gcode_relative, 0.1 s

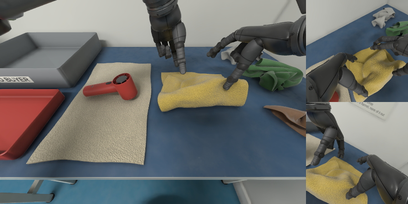R 602 -186 872, 22 27 -94, 97 7 25, 96, tips 15 -13 123, 24 106 124, 7 106 125, -10 40 66, -21 39 60. L 613 -79 874, -38 -30 -88, -93 14 35, 96, tips 15 12 123, 24 -106 124, 6 -107 125, -10 -40 66, -21 -39 60. Base. Head 0 20. Camera 331 -1 1034, 66 0 -75, 0 -100 0

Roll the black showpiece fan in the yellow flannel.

T1 G91 G1 X4.0 Y0.3 Z1.5
T2 G91 G1 X-1.6 Y0.3 Z2.6 A0.2 B-2.8 C0.3 S96.0
